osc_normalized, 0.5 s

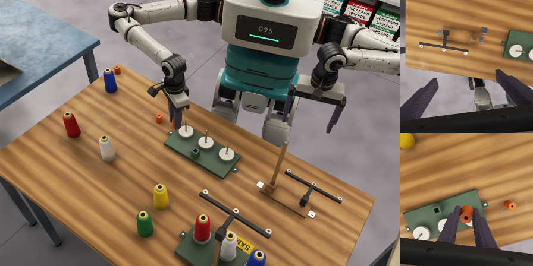R 404 -235 140, 1 0 -100, -70 -71 -1, 28. L 392 202 286, 0 0 -100, 0 -100 0, 128. Base. Camera 1241 91 1144, -62 -17 -76, -30 95 3

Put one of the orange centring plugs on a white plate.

[-0.343, 0.106, -0.062, 0.000, 0.000, 0.000, 0.81, 0.000, 0.000, 0.000, 0.000, 0.000, 0.000, -1.00, 0.000, 0.000, 0.000]
